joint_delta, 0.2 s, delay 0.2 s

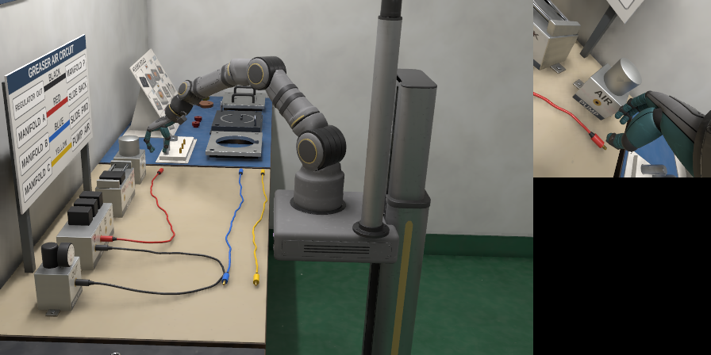R joints 46 45 7 71 26 34 -53, 545 -342 910, 1 -5 -100, 99 -13 1, 26, tips 13 20 104, 20 59 106, 6 58 105. Torso joints 519. Base. Camera 195 1597 1558, 0 -94 -35, -100 -1 3

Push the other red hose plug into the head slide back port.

R497504494494499493509499t500500500i500500500m500500500 B500500500
